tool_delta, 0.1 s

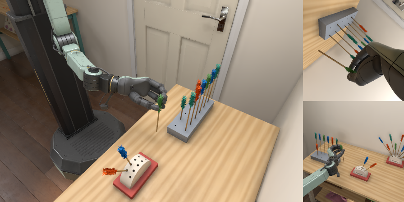R 27 508 531, 68 4 -74, 72 15 67, 12, tips 20 41 149, 27 72 150, 5 72 150, -16 71 146. Base. Camera 1492, 0 68 74, 100 -1 0

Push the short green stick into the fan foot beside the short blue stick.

R505451514507500498488t500504499i500498499m500499500r500499499 B500500500
